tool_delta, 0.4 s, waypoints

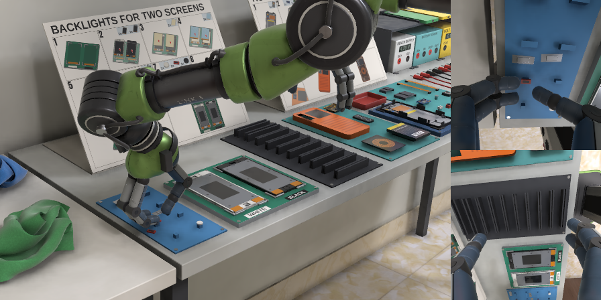R 193 427 1293, 0 100 0, 68 0 -73, 115, tips 0 -66 146, 12 65 147, -12 65 147. L -95 545 989, 6 100 6, 73 -9 68, 15, tips 0 17 130, 12 -16 131, -12 -15 131. Base. Camera 1366, 1 39 92, 100 -3 0

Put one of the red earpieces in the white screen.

R500500500500500500501t500500500i500500500m500501501 L500499510500500501499t500500500i500500501m500500500 B500500500
